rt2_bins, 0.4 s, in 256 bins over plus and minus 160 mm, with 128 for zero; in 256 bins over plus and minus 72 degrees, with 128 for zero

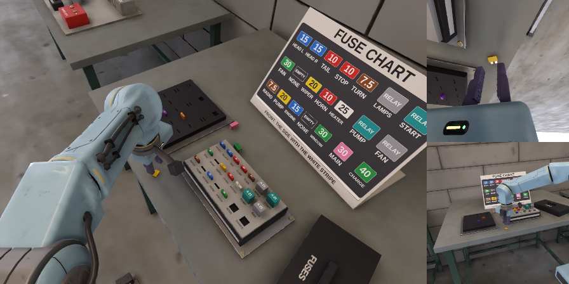R 344 442 41, 0 -1 -100, -87 -49 0, 24. Base. Camera 253 67 585, 37 51 -78, 82 -57 2

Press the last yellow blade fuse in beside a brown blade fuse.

0 130 124 124 154 143 130 170 128 128 128
